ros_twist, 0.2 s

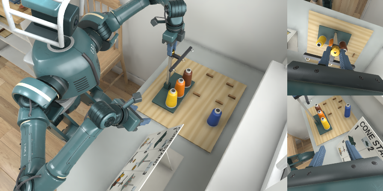R 413 -109 1065, 27 61 -75, 91 -41 -1, 60. L 398 255 1052, 1 -1 -100, 14 99 0, 26. Base. Camera 600 -490 1770, -24 53 -81, 91 41 -1

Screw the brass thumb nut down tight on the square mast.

right_twist: {linear: {x: 0.000, y: 0.000, z: 0.000}, angular: {x: 0.00, y: 0.00, z: 0.00}}
right_gripper: {position: 0.060}
left_twist: {linear: {x: 0.002, y: -0.003, z: 0.000}, angular: {x: 0.00, y: 0.02, z: -0.01}}
left_gripper: {position: 0.050}
cmd_vel: {linear: {x: 0.000, y: 0.000}, angular: {z: 0.00}}
